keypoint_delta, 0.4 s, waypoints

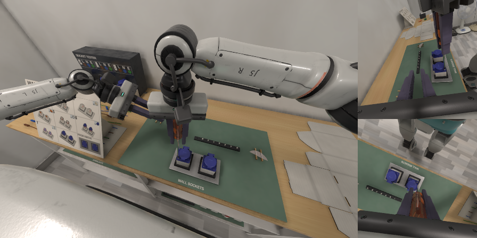R -2 326 211, 0 100 0, -100 0 4, 25. L -67 330 322, 83 55 0, -12 19 -97, 20. Base. Camera 546, 0 74 68, 100 0 0

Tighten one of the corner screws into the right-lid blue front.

R500504500471500515530500485 L500500500 B500500500
